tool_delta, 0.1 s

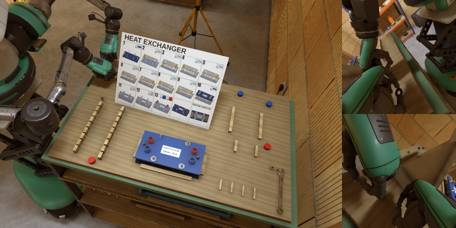R -261 854 814, 0 100 0, 100 0 -2, 2, tips 18 34 106, 18 57 108, 7 44 64, -9 40 58, -21 40 52. L -266 847 920, 0 100 0, 23 0 97, 7, tips 18 -30 107, 18 -61 108, 7 -44 65, -10 -40 58, -21 -40 53. Base. Camera 907, 3 81 59, 100 -4 0

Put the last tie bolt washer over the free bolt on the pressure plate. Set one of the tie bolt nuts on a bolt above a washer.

R448489473500500493498t500504497i501494496m500501498r499501499l500500500 L499471449501500493493t500494496i501507497m500500498r500499499l500499499 B500500500
